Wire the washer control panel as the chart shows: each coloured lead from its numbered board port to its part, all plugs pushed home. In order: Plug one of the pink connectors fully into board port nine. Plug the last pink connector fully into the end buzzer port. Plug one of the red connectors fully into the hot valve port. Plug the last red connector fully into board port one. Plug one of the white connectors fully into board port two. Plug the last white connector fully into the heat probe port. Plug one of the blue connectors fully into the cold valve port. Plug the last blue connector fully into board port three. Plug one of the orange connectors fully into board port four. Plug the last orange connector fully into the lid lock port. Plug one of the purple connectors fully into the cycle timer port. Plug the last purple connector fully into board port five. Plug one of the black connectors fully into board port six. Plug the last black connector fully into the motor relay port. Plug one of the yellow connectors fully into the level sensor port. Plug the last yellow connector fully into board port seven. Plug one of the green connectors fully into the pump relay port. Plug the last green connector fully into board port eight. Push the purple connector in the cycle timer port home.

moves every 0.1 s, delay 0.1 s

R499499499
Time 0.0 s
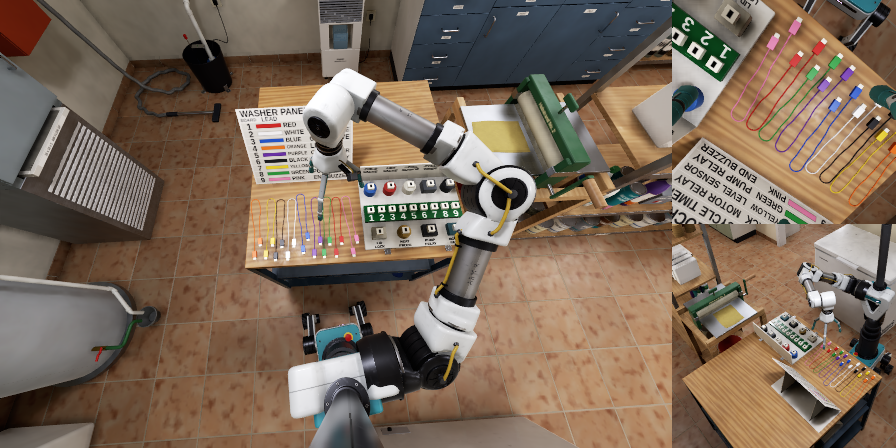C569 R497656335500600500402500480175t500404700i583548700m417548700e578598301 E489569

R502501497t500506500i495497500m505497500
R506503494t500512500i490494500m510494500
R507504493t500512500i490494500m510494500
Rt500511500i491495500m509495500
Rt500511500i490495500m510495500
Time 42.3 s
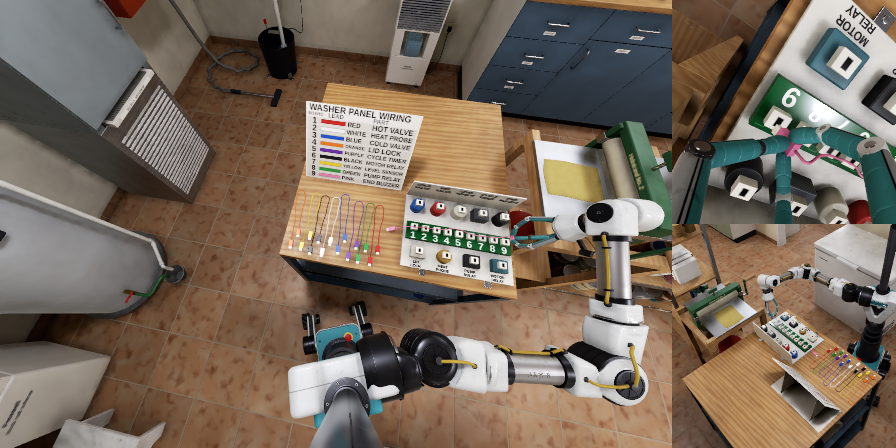C569 R662698311478597511403477512005t500499698i511506700m488506700e648649217 E489569

hold
R499499499
R498502499
R497505499500500501500
R497507499500501501500
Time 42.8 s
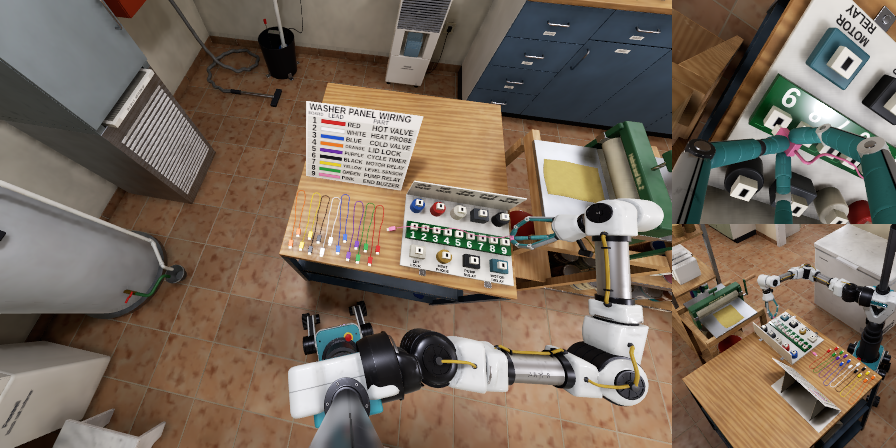C569 R661698311479597511403477512005t500499698i511506700m488506700e648649217 E489569

R497508499501501502500
R497507499
R497506499
R497505499500500500500
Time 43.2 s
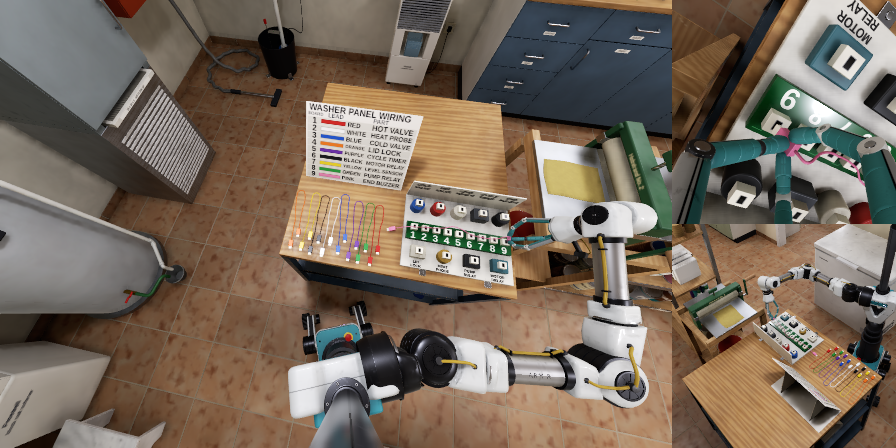C569 R661701311477597512404475512005t500499698i511506700m488506700e648649216 E489569

hold
R498502499
hold
R499501499
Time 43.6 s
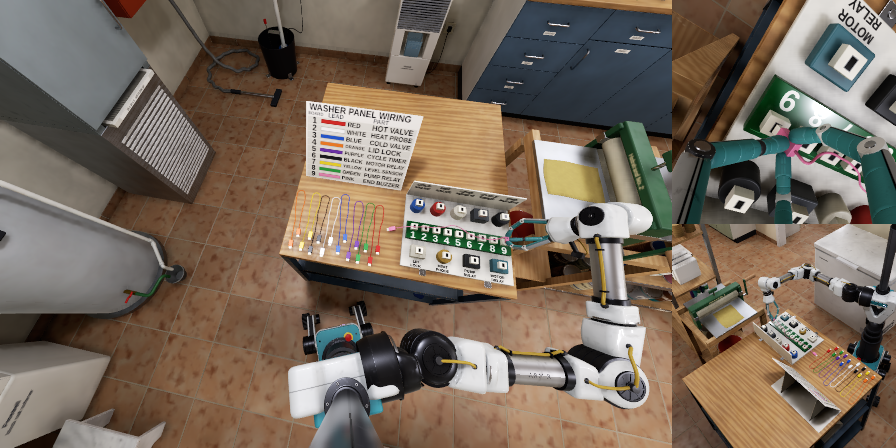C569 R660703311477597511404476512005t500499698i511506700m488506700e648649216 E489569

R500501499
hold
hold
hold
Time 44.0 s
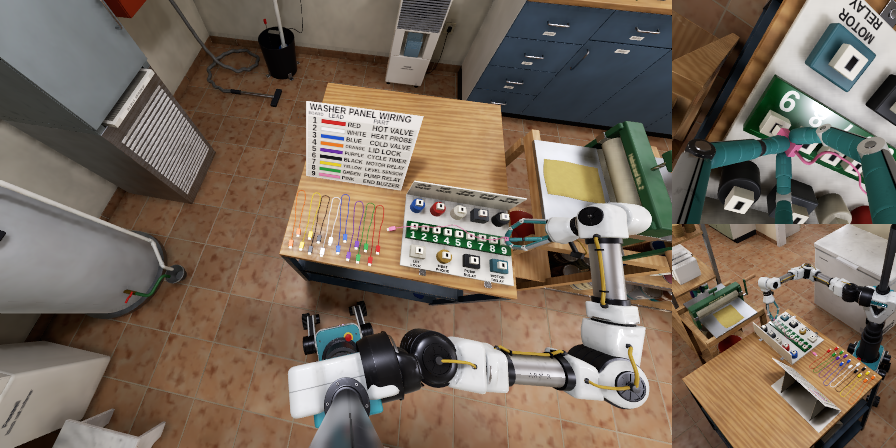C569 R660703311477597511404476512005t500499698i511506700m488506700e648649216 E489569

hold
hold
Rt500497502
Rt500494502i483496494m516496494
Rt500493503
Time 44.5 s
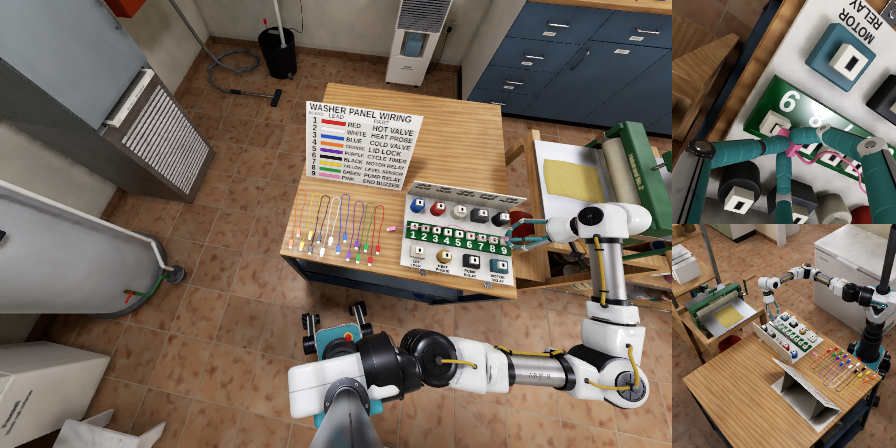C569 R660703311477597511404475512006t500498698i511506700m488506700e649649216 E489569

Rt500494502
Rt500500499
Rt500504498
hold
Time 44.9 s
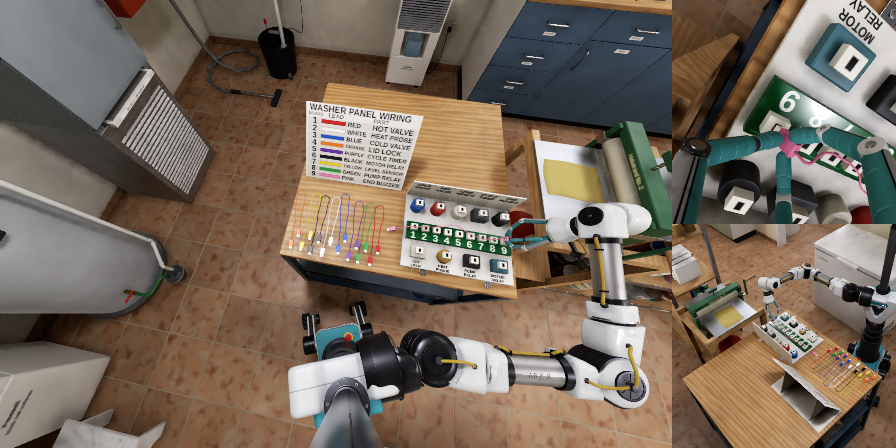C569 R660703311477597511404475512010t500493700i511506700m488507700e649649216 E489569

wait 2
R501500498t500501500
R503500498
hold
Rt500502499
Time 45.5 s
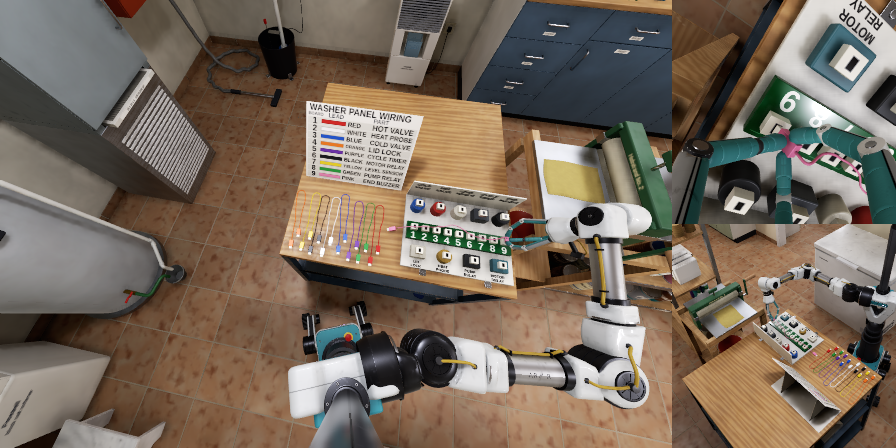C569 R661703311477597511404475512008t500496699i511506700m488507700e649649216 E489569

Rt500501500
hold
hold
Ri480488491m524487490
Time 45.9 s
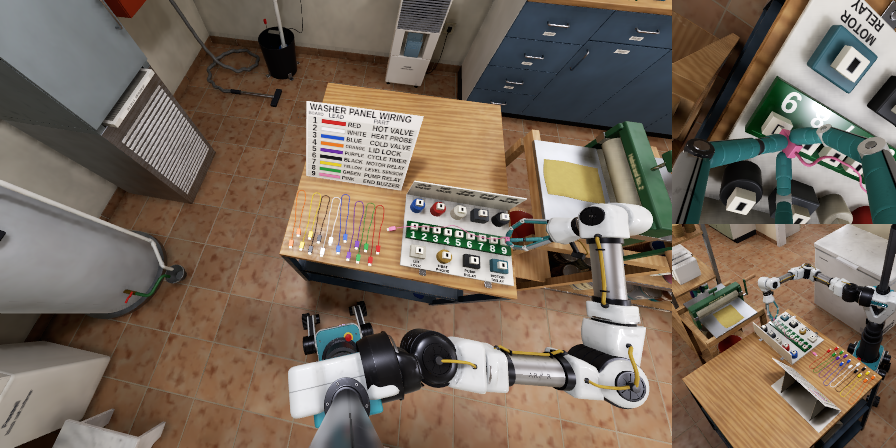C569 R661703311477597511404475512007t500497699i511506700m487507700e649649216 E489569

Ri479488490
Rt500500499m523488490
Rt500502498i478493491m522492491
R500501499t500504498
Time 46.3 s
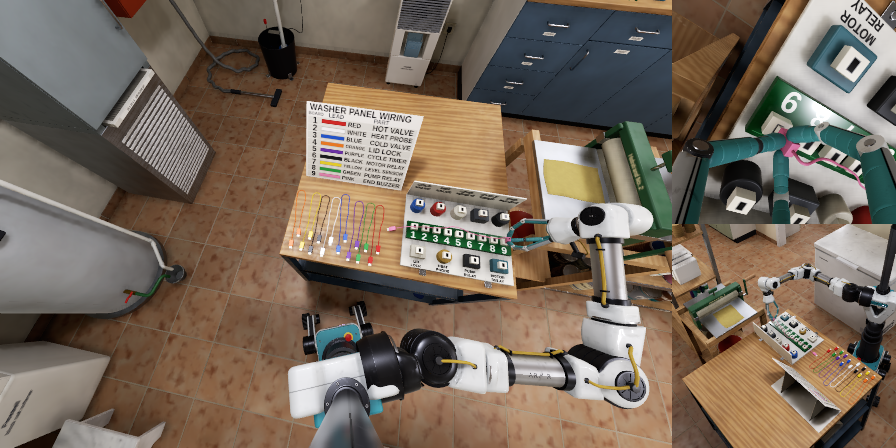C569 R661703311477597512404475512007t500495699i511503699m488503699e649649216 E489569

Rt500506498
hold
hold
hold
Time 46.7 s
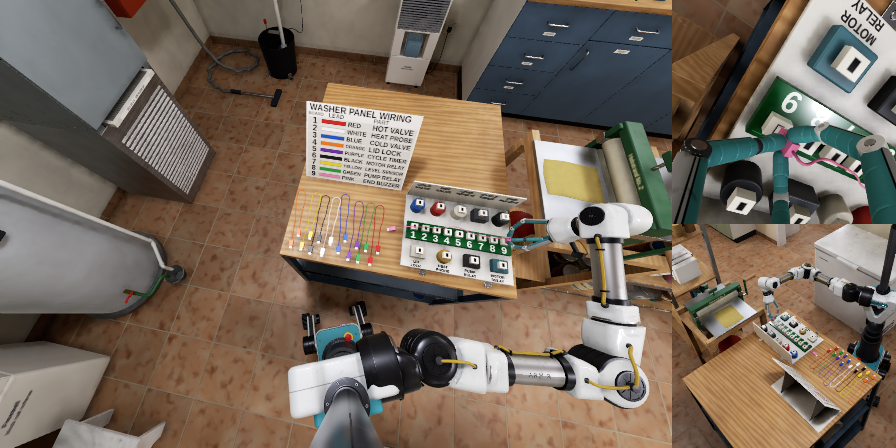C569 R661703311477597512404475512006t500496698i511503699m488503699e649649216 E489569

R501500499499500499500
R501500499499500498500
R502500499499500497500
R502500499499500496500
R502500499498500496500
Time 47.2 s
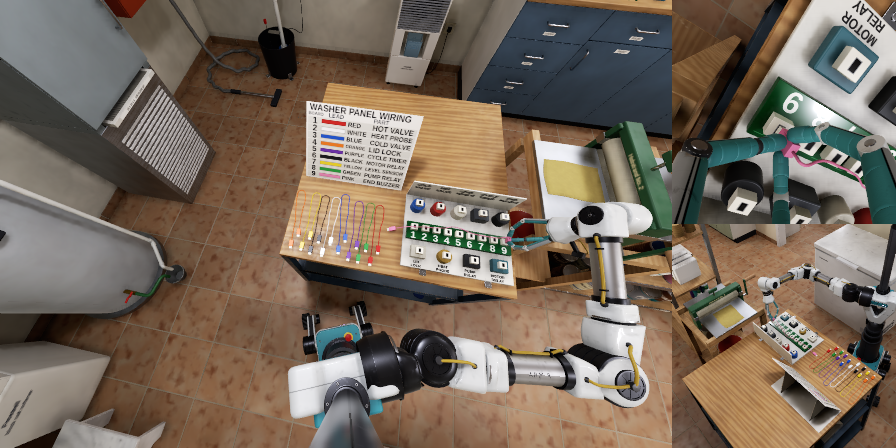C569 R662703311478597511404477512006t500496698i511503699m488503699e649649217 E489569

R502500499498500496500
hold
R501501499499500498500
R500503499
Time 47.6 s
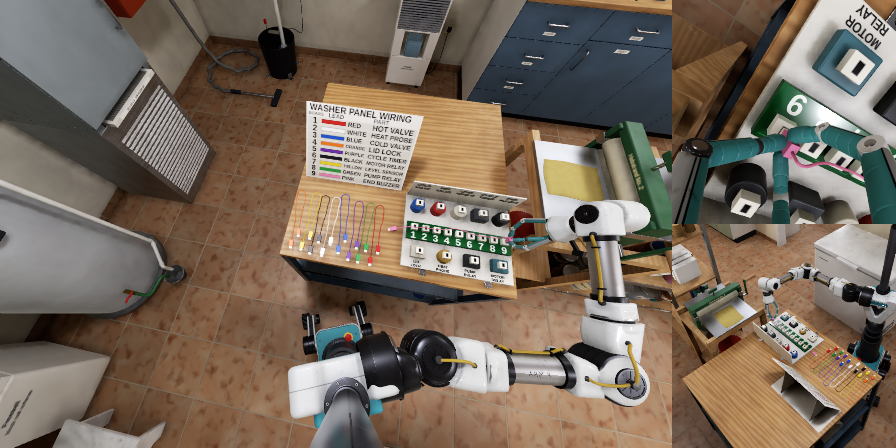C569 R663703311482598509403481513006t500497698i511503699m488503699e649648217 E489569

R500505499
R500507499
R500507499
R500507499
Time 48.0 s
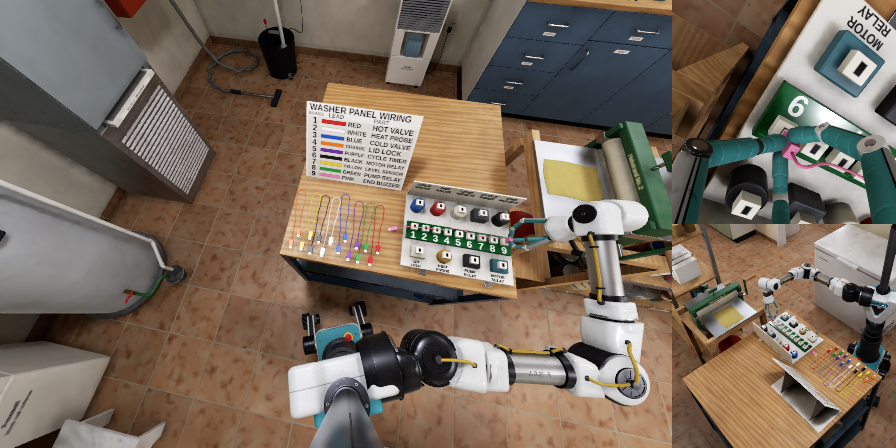C569 R663704312482598509403481513005t500497698i511503699m488503698e649648218 E489569

hold
Rt500500501
hold
R499502499
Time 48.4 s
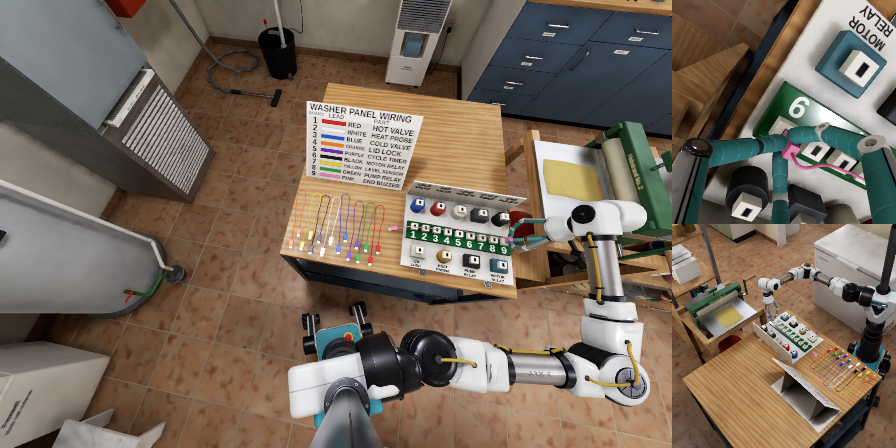C569 R663704312483598509403481513005t500496698i511503699m488502698e649648218 E489569

R499499499t500504500m522495492
Rt500506499
Rt500508498
hold
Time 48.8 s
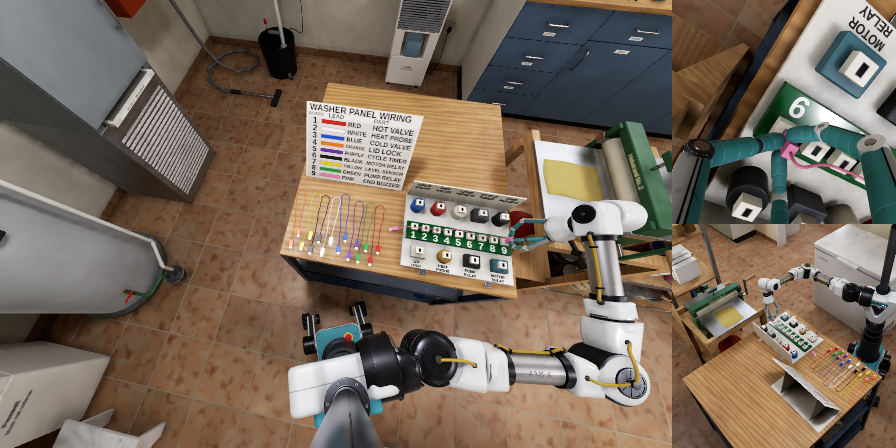C569 R663704311483598509403482513006t500495700i511502699m488501698e649648217 E489569

hold
hold
Rt500487500i513508500m487507500
Rt500491497i513507499m487507499
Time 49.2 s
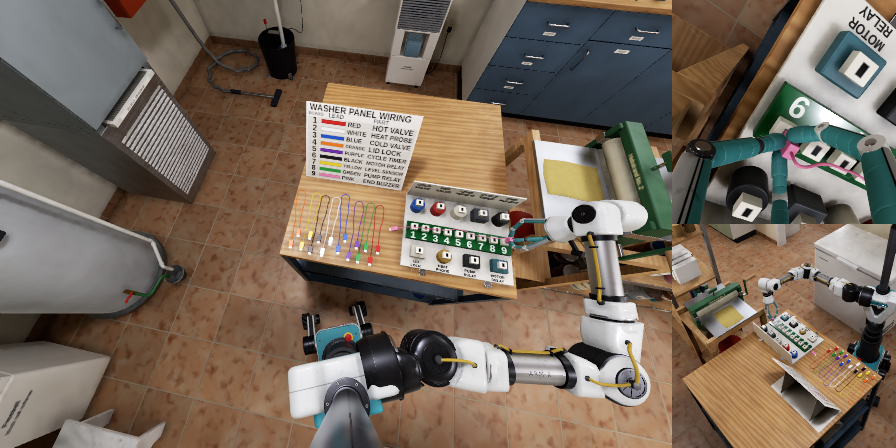C569 R663704311483598508403482513006t500496700i511503699m488502698e649648217 E489569

Rt500492497i512507498m488507498
Rt500491500i505504500m495504500
Rt500493502i497501502m503502502
Ri495500502m506501503
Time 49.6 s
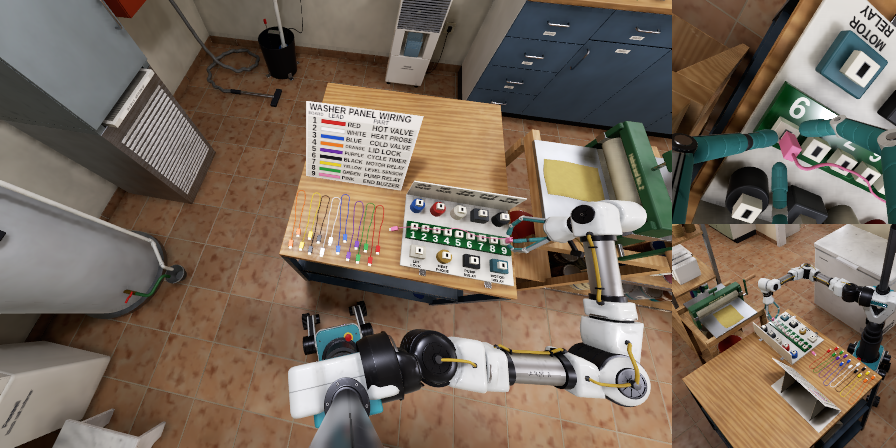C569 R663705311483598508403482513032t500485697i524510697m476509697e648648217 E489569

Ri494499501
hold
Rm502500500
Rm501500500
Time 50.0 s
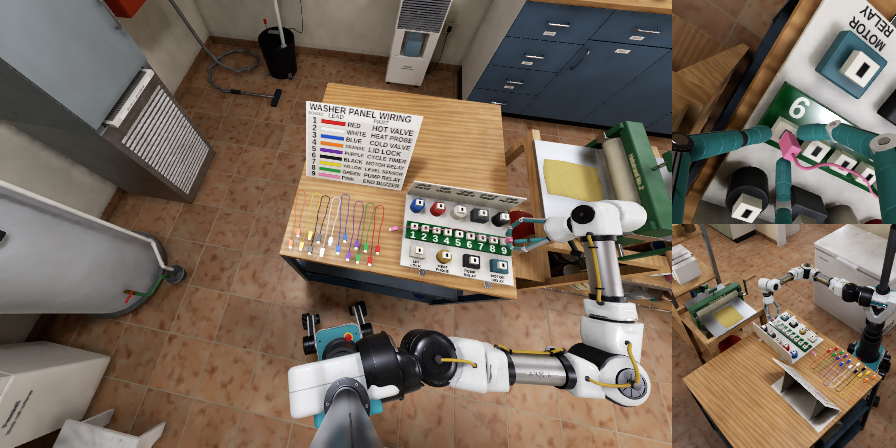C569 R662704311483598508403482513029t500480699i518510699m481510699e648648217 E489569

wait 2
R499495499498500495500
R498490500495501490500
R496484501493502487500
R494480501493504487500
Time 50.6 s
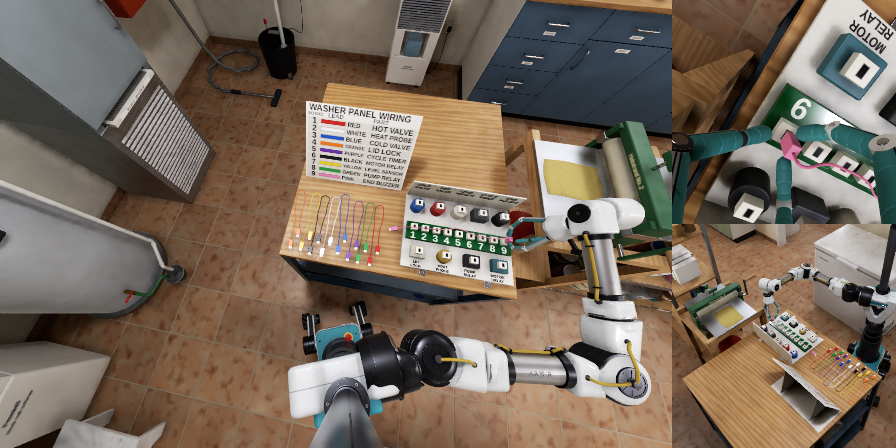C569 R663703311488599506402488514028t500480699i517510699m482510699e648648217 E489569

R495483501495504491500e501501516
hold
hold
hold
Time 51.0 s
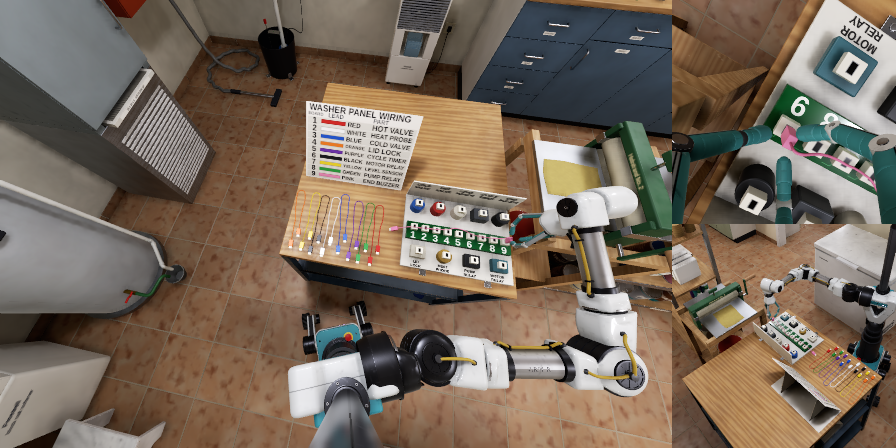C569 R662699311498600501402498518028t500480699i517510699m482510699e649648221 E489569

hold
Ri496498501m504498501
hold
Ri496498501m504497501
Ri495497500m506497500
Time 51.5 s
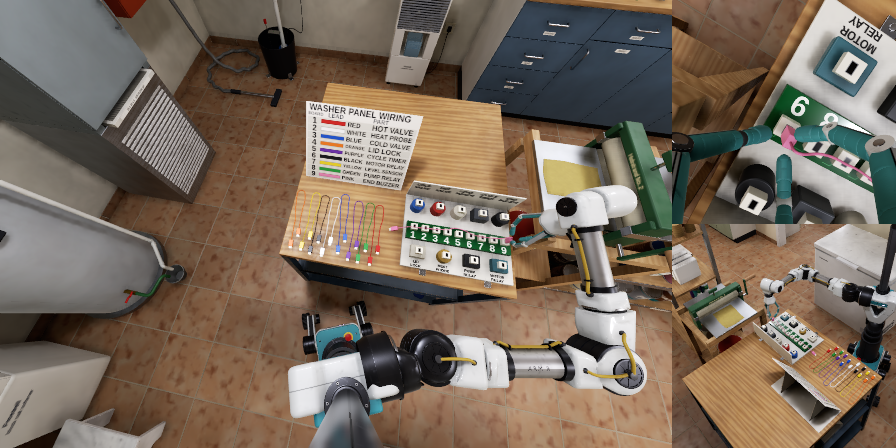C569 R662699311498600500402498518024t500480699i515509700m485509700e649648222 E489569

Ri494496499m506496499
hold
hold
hold
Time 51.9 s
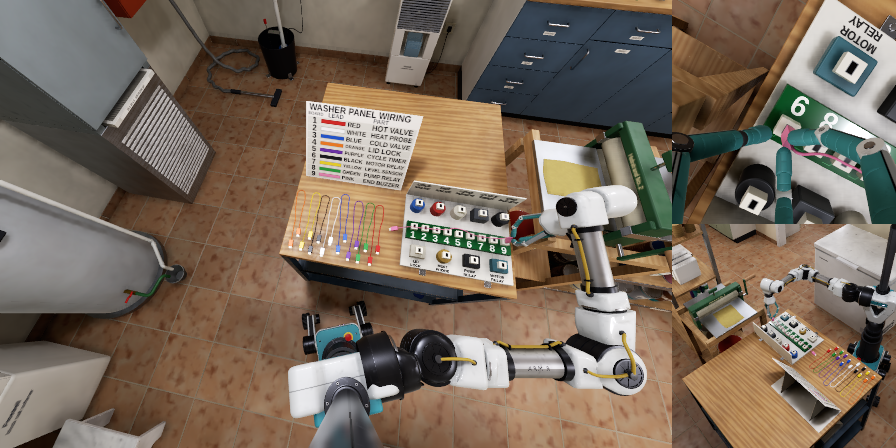C569 R662699311498600500402498518014t500480699i509505699m491505700e649648222 E489569

hold
R498499498
R497501498
R497503498
R498505499
R500507499
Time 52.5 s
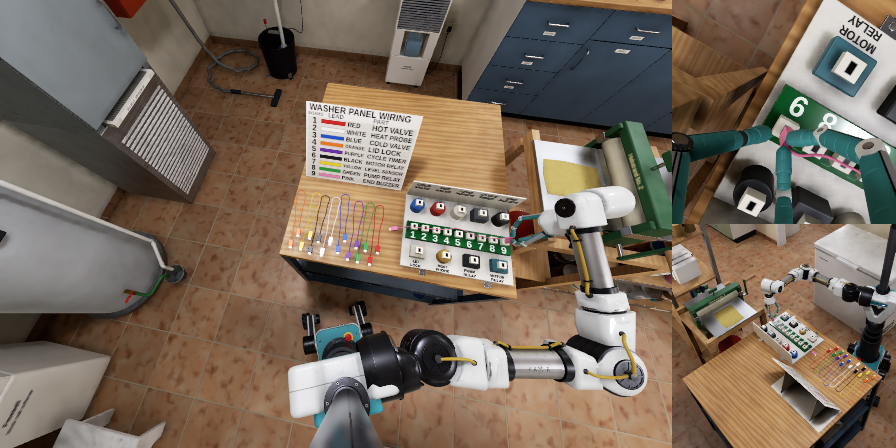C569 R662700311498600501402498518013t500480699i508505699m492504700e648648221 E489569

R501509499
R502513498i499500501m501501501
R502516499i498501502m502503502
R502516499i497502502m502505502
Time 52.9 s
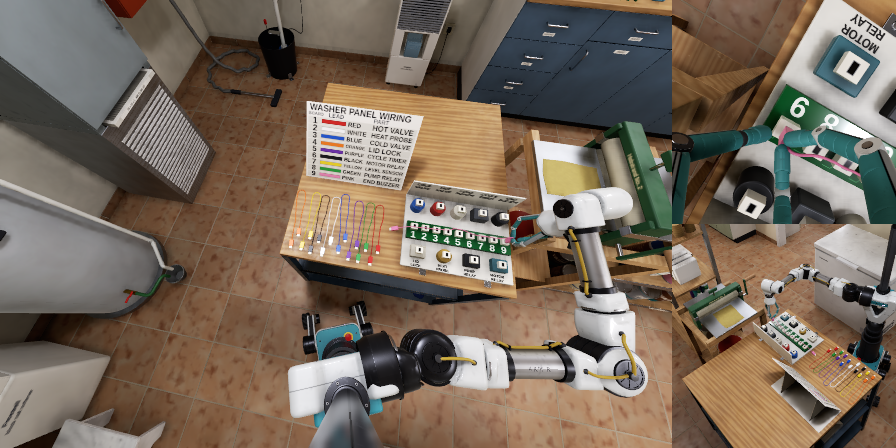C569 R663701312498600501402498518009t500480699i506502698m494502698e649648222 E489569

Ri499503502m501506502
R501507499i500504502m500508502
R500502499
R499501500
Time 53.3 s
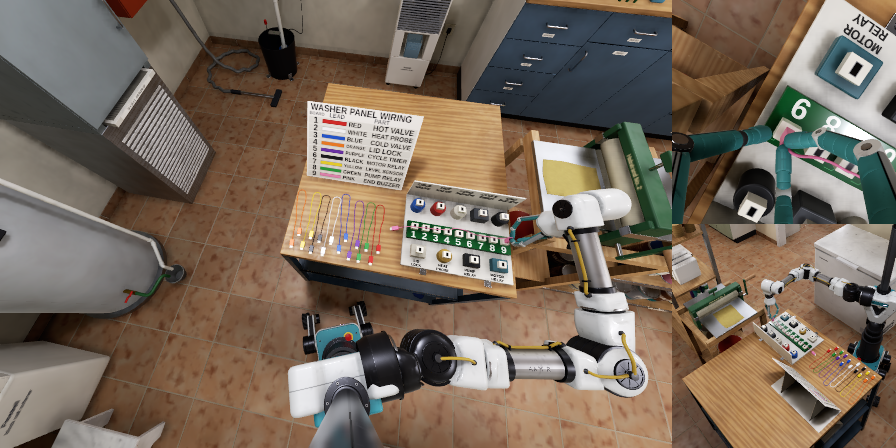C569 R664702312498600501402498518010t500480699i505504698m494504698e650648222 E489569

hold
Ri504499501m497499501
Ri505497501m495498501
Ri506497502m494497502
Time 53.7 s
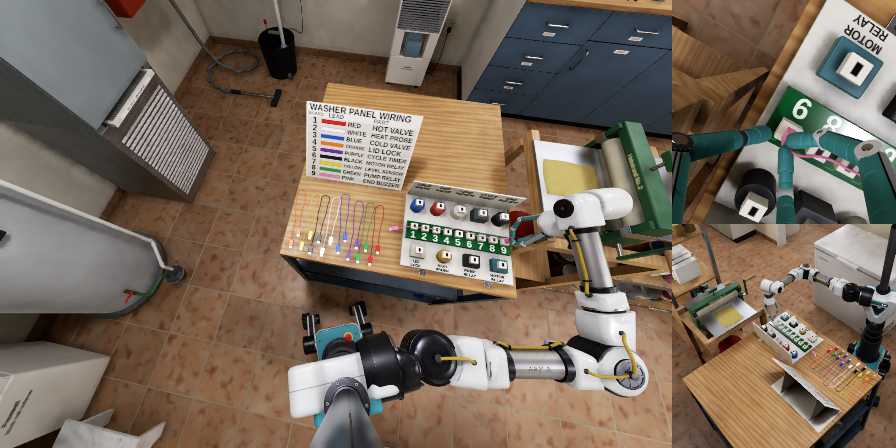C569 R663701312498600501402498518011t500480699i506505699m494505699e649648222 E489569

Ri507497502m493498502
R500496498i512508501m488509501
R500487498i514511500m486511500
R497472497500502500500i513512500m488511500
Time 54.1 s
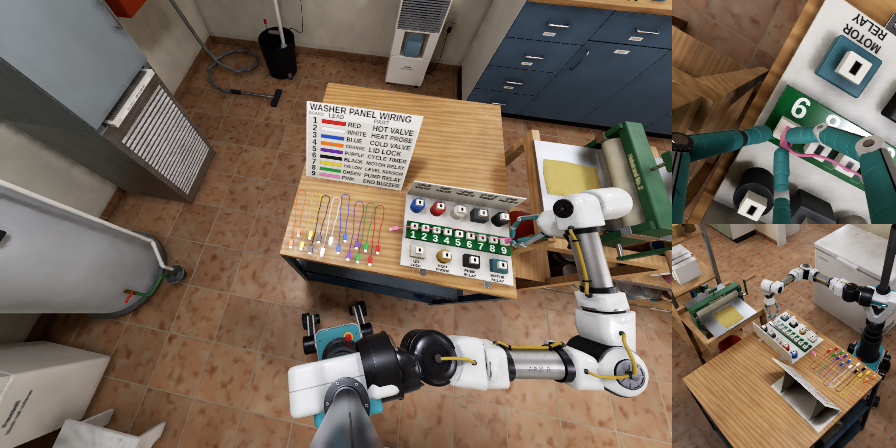C569 R663701311498600501402498518021t500480699i514506700m486507700e649647221 E489569

R490454495500506500500i502502500m498502500e500493508
R483445493500515501500i498498500m502498500e499484505
R475445491499525502500i496497500e498476502
R471456492499535504500e497471497
